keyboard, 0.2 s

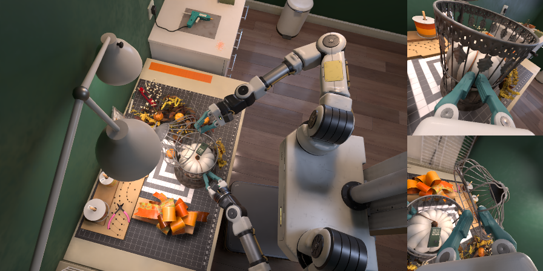R 36 865 390, -80 31 -51, -54 -76 37, 8. L 76 1061 267, -51 31 80, 84 0 54, 1. Camera 1217, 5 92 38, 100 -6 0

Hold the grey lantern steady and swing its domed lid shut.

R> d19 f15 s4 i4 q4 j2 L> x1
